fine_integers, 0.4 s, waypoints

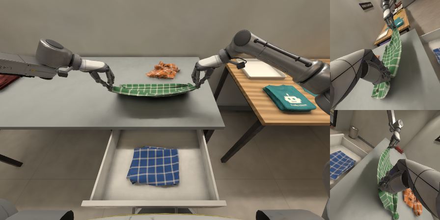R 653 -169 977, 2 16 -99, 7 98 16, 0, tips 17 43 135, 26 54 136, 6 54 136, -11 52 131. L 641 281 975, 8 -15 -99, -45 88 -17, 0, tips 17 -41 136, 25 -56 136, 7 -55 137, -11 -52 131. Base. Head 0 49. Camera 135 0 1363, 66 0 -75, 0 -100 0
65277,-16946,97663,1081,31152,2547,0,1724,4326,13517,2645,5411,13575,609,5423,13560,-1138,5160,13091,64136,28116,97536,-7240,30018,-2522,0,1691,-4140,13552,2493,-5609,13631,655,-5536,13658,-1135,-5167,13134,0,0,0,-14,8489

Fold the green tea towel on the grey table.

63725,-17395,103378,4051,30497,4066,34,1994,6376,12774,2202,4112,13104,580,4857,13268,-1137,5209,13168,63930,28333,103116,-8106,29319,-3962,0,1985,-6407,12756,2166,-4148,13044,597,-4793,13298,-1136,-5160,13134,14,-1,0,-2,8489
